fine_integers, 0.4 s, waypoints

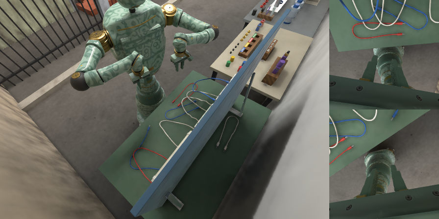R 322 -140 1098, 1 0 -100, -1 -100 0, 30. L 327 140 1095, 1 0 -100, 0 -100 0, 30. Base. Camera 957 -316 1859, -46 23 -86, 52 85 -6
32223,-14011,109756,-31370,95,-184,2958,32655,14045,109476,31397,67,89,2955,0,0,0

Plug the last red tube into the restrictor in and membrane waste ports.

32280,-13961,109749,-31378,95,-175,2958,32701,14088,109451,31390,67,81,2955,-3053,8138,-804
